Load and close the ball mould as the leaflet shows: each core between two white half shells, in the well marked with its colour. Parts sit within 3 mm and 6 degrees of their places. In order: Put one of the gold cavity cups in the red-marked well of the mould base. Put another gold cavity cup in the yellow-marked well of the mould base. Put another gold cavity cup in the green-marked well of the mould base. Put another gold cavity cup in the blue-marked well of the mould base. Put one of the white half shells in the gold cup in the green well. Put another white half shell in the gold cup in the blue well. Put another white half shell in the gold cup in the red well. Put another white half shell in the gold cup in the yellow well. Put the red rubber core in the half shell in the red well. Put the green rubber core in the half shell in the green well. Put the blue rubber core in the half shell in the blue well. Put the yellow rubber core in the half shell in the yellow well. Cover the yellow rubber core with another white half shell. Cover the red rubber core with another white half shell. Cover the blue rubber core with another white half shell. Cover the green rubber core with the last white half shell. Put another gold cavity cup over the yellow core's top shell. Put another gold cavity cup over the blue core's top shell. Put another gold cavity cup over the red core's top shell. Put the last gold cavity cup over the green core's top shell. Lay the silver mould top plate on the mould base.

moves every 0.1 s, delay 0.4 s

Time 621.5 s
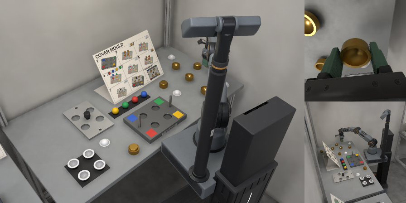C540 R586744631499600500572500570054e577673549

R467495453
R467497453499500500500
R467499452
R466499452
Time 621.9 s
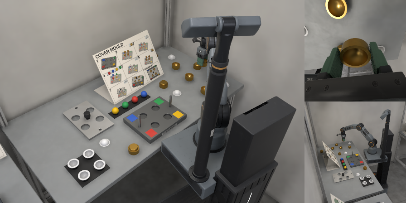C540 R575734614499600501572500570054e572654534

R466499452
R466499453
R467499452
R467499453
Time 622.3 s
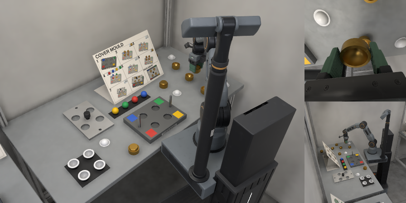C540 R562733595500600500572500570054e567644519

R466499452
R466500453
R467500453
R467499453
